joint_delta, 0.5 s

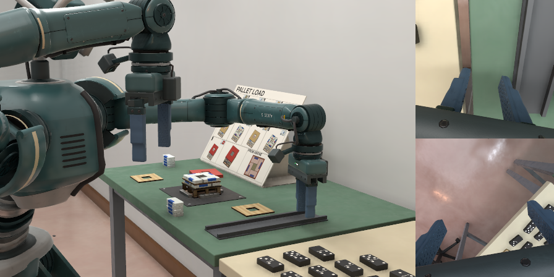R joints 146 50 -115 111 -51 98 -124, 354 -221 272, 0 0 -100, 0 100 0, 110. L joints 90 30 -88 70 -91 92 -112, 571 190 58, 0 0 -100, -47 88 0, 40. Torso joints 301. Base. Camera 670 -1102 456, -24 95 -18, 97 25 0

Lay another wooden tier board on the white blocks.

R498500499498498499498500 L499497500494500500497500 B424510614
